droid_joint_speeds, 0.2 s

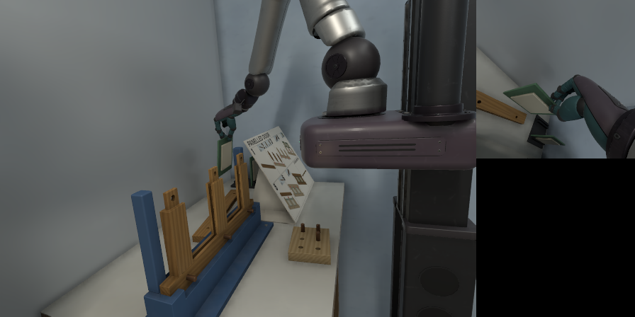R joints 30 25 2 131 -8 -29 -26, 467 -202 264, 18 -40 -90, 98 2 19, 0, tips 15 39 124, 24 54 126, 6 54 124, -10 43 56, -22 42 51. Torso joints 821. Base. Camera 65 633 377, 39 -90 -21, -92 -38 -9

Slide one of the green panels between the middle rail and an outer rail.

[-0.94, -0.41, -0.16, 0.40, 1.30, -0.06, -0.62, 1.00, 0.000, 0.000, 0.000, 0.000, 0.000, 0.000, 0.000, 0.000, 0.000, 0.000, 0.000, 0.000, 0.000, 0.000, 0.000, 0.000, 0.000, 0.000, 0.00]
